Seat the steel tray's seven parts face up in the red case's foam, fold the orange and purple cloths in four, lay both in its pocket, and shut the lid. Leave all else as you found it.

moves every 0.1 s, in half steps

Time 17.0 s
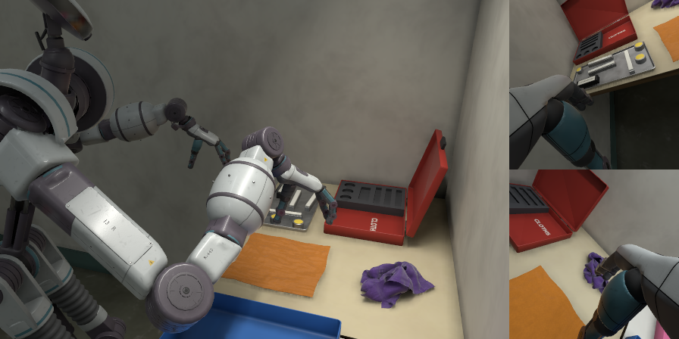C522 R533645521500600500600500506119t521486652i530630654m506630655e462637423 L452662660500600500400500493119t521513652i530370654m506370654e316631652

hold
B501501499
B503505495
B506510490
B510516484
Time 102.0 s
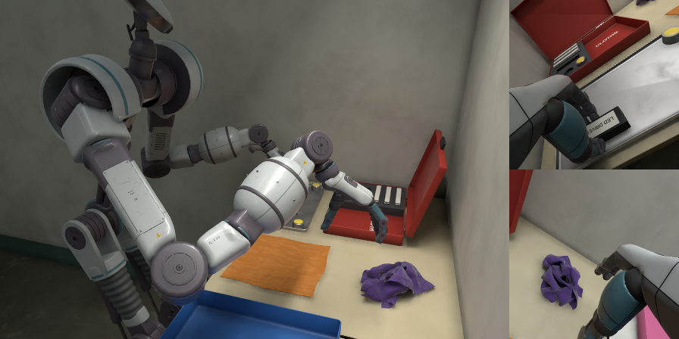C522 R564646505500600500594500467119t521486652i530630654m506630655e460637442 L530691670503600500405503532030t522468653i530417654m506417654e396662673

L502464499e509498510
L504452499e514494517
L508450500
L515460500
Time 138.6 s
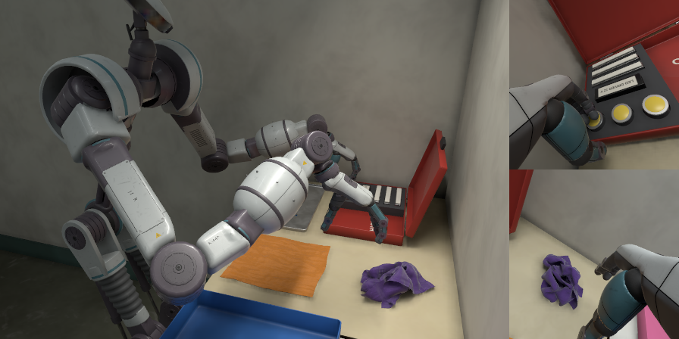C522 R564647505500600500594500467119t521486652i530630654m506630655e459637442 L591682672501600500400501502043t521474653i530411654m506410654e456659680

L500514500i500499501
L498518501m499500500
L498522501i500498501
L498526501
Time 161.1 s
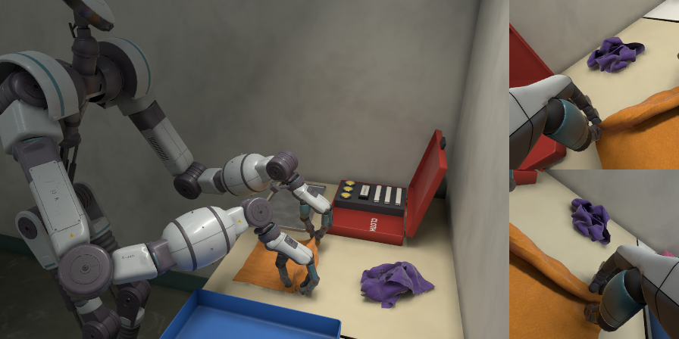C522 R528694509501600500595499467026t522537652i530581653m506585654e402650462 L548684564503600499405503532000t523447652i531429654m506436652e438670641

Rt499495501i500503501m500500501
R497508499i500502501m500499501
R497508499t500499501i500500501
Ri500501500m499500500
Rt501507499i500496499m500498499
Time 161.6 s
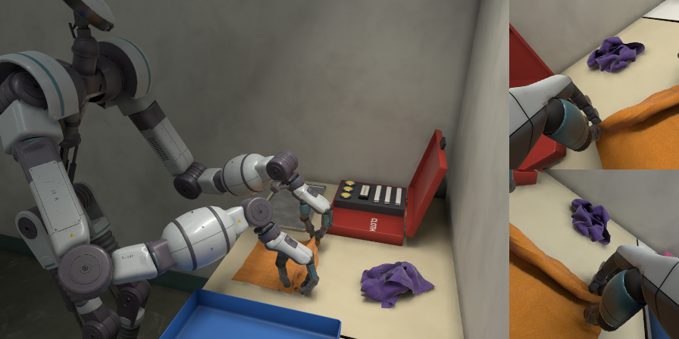C522 R528694509501600500595500468028t521534653i530582654m506584654e402650462 L548685564503600499405503532000t523447652i531429654m506436652e438670641

R499508498t501514497i500492498m500495499
R500506500t501517496i500490498m500494499
Rt501514496i500492498
R500504500t501509498i500494499m500497500
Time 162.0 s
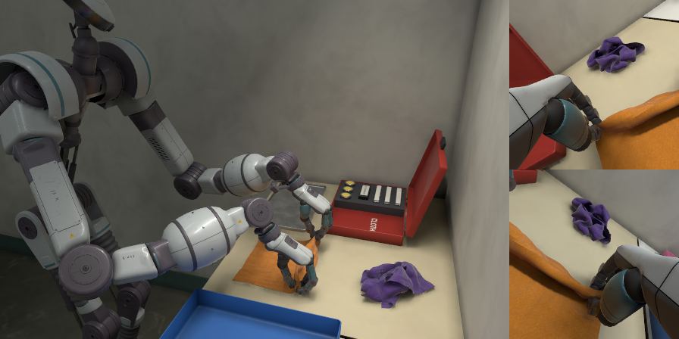C522 R528694509500600500595500467004t523550649i530573652m506578653e402650462 L548685564503600499405503532000t523447652i531429654m506436652e438671641

R500504500i500496499m500497499
R500506500m500498500
Rt500501500i500497500m500498500
Rt499498501i500500501m500500501
R498508501t499496501i500501501
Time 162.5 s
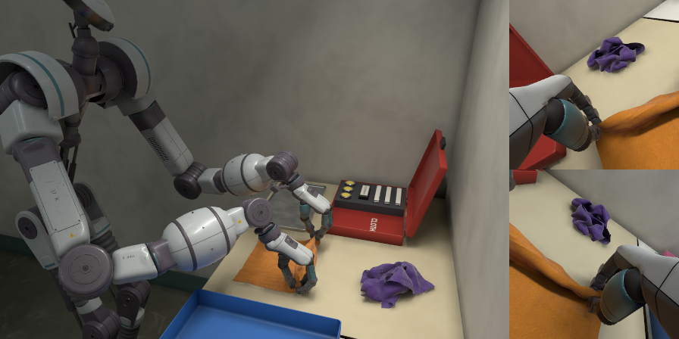C522 R528694509500600500595500467002t522550650i530571653m506575653e402650462 L548684564503600499405503532000t523447652i531429654m506436652e438670641

Rt499496502
R498508501t500496501i500502501
Rt500501500i500500501m500500501
Rt501506498i500496499m500498500
Rt501510497i500494498m500496499
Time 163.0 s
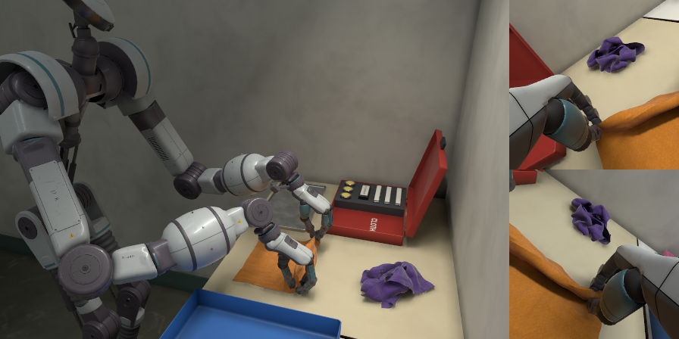C522 R528694509501600500595499467001t522550651i530570653m506574653e402650462 L548685564503600499405503532000t523447652i531429654m506436652e438670641

R498508501t501510497i500494498
R498506501
Rm500498500
Ri500493498
R500508500t501509497
Rm500499500
hold
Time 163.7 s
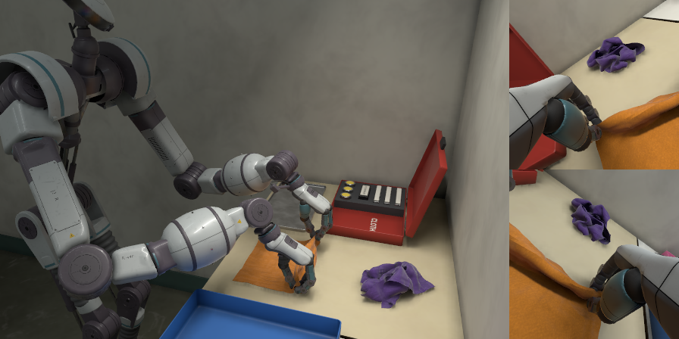C522 R528694509501600500595499467000t522551651i530570653m506570653e402650462 L548684564503600499405503532000t523447652i531429654m506436652e438670641

Ri499492498m500499500
hold
Rt501510497
Rm500499500
R497508499t501511496
Ri500492497m500498499
Rt501511496i500491497
Rt501512496 Li498525489
R499504498t502514495i500489497m500498500 Lt502473488i498522491m501505498
R500500500i500489496 Lt502476489i499520492m501504498
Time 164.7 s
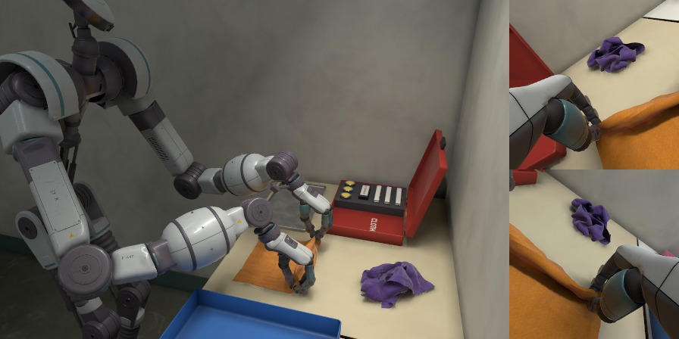C522 R528694509501600500595500468000t522551651i529570654m506569652e402650462 L548685564503600499405503532000t523447652i530429655m506436652e438670641

R498492501499500498500t502515494m500498499 L500498500499500498500t502478491i500519493m500503499
R498480501i500488496m500497499 L500496500t501479491i499518493
R496466499496500495500 L496494501499500496500t501480492i498517494m500503499
R494458502496500493500 L494490502499502496500
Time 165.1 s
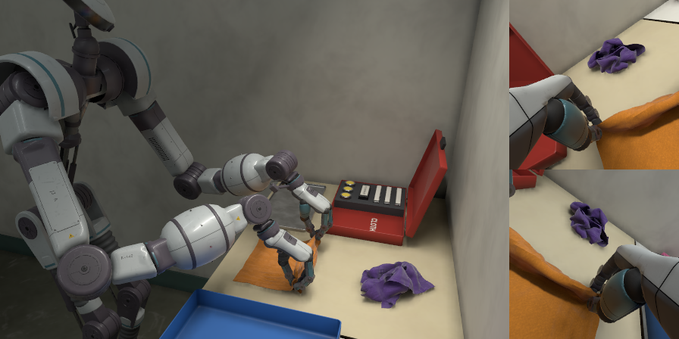C522 R528690509502600499595497467000t522552651i530569654m506567652e402649461 L548684563505600498405505532000t523447652i531430655m506436652e438671641

R490462503497500490500t502516494 L490490503498502494500t501481493i498516494
R490464503497500490500 L491486505498500492500
R484466503496500489500 L481484506496500489500
R475466508496500487500e476500484 L471478509495500485500
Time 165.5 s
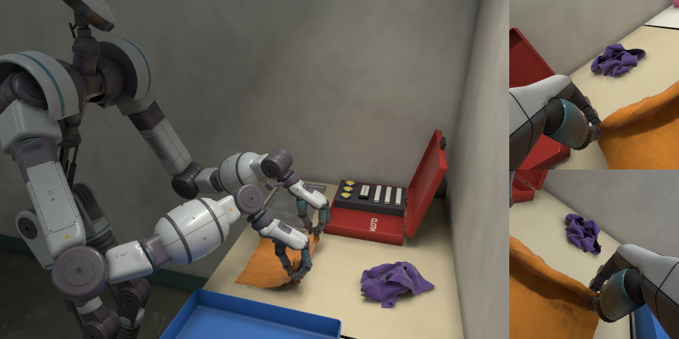C522 R526682510510599497594490468000t522552651i531570654m506567652e399649459 L546681564510599496406511532000t523447652i530430655m506436653e435672644

R464472511495500483500e467504481 L460476512495500483500
R458474513492500481500i499487495 L454476514494500481500
R456484514493500483500 L451486517495500483500
R459492511495500483500 L453494517495500483500
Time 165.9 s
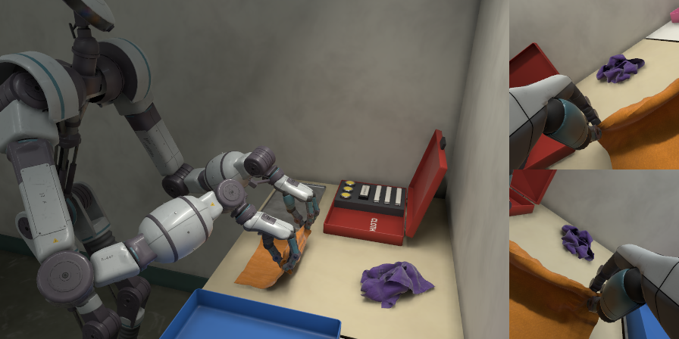C522 R519677512522597492592477468000t522552651i531570654m506567652e391651456 L538676567522597492408524532000t523447652i529430655m506436653e423675650

R460504512495500485500 L455502516495500483500
R458510513495500485500 L455508516495500483500
R458510513495500485500 L455510516495500485500
R456514514495500485500e453512496 L455516516495500485500
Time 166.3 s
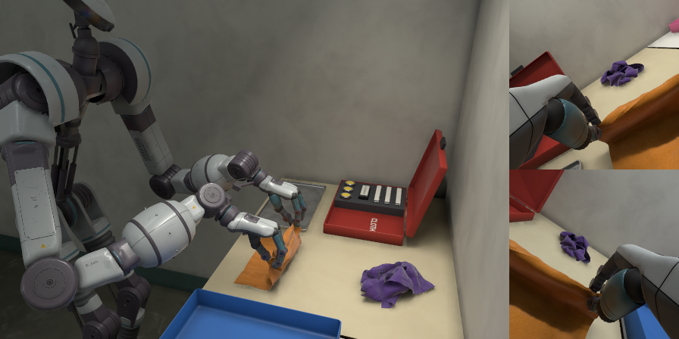C522 R511677514533594489589466469000t522552651i531570654m506567652e381654455 L529676570534594489412535531000t523447652i529430655m506436653e409678656

R459516515493500485500 L456518514496500487500
R462518512494500487500 L458520513496500487500
R464524511496500489500 L462522512496500489500
R468526510496500489500 L466528513496500489500
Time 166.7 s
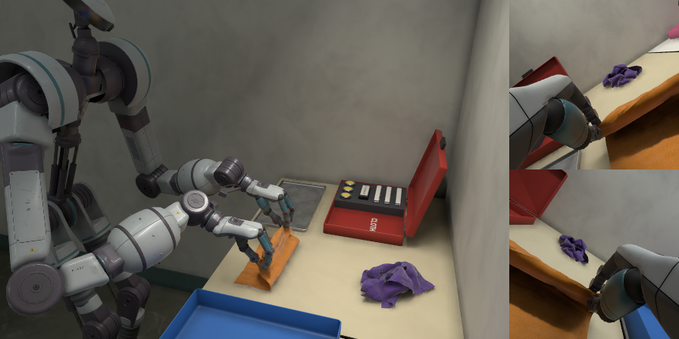C522 R504680517541590485585456471000t522552651i531570654m506567652e372657455 L521680573542590486415544529000t523447652i529430655m506436653e394679661

R472526511497500490500 L472528511497500490500
R478524509498500492500 L478526509498500492500
R485520505 L485518505498500494500
R490514503499500496500 L490514503
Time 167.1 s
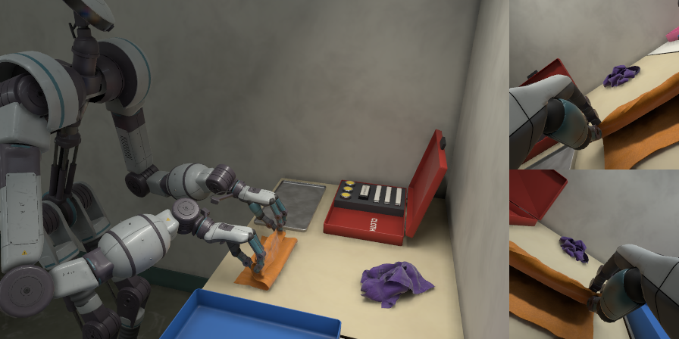C522 R499685518546587484583451472000t522552651i531570654m506567652e366660457 L517684575547587484418550528000t523447652i529430655m506436653e384679663

R496508499 L496508501
hold
hold
hold
hold
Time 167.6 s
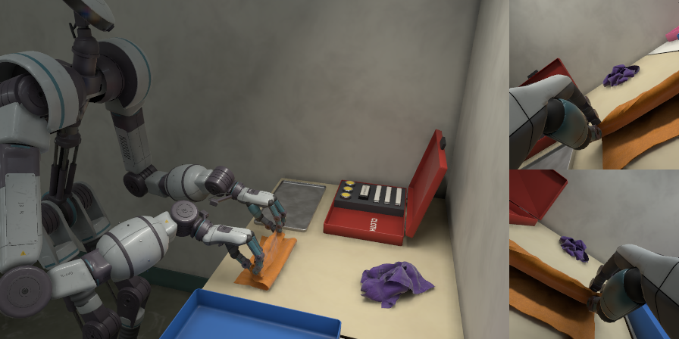C522 R499686518547587484582450472000t522552651i531570654m506567652e365660457 L516685575547587484418550528000t523447652i529430655m506436653e383679663

R504500499e507496496
R510500497 L503500497
R517502493 L507502496
R520502492 L509504495
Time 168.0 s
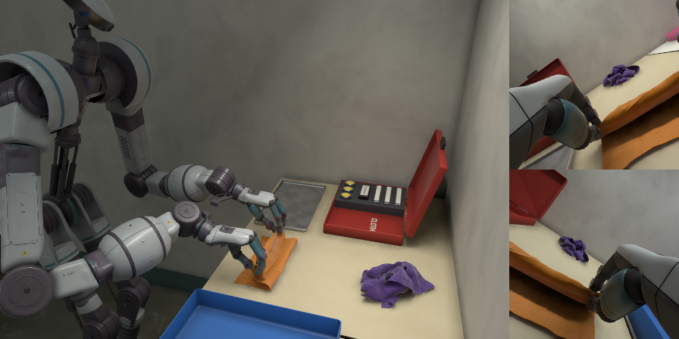C522 R501686517547587484582450472000t522552651i531570654m506567652e366659456 L517686574547587484418550528000t523447652i529430655m506436653e383679662

R520502492 L509504495
R521502493 L509506495
R517510493 L509512495
R513514494 L508516498
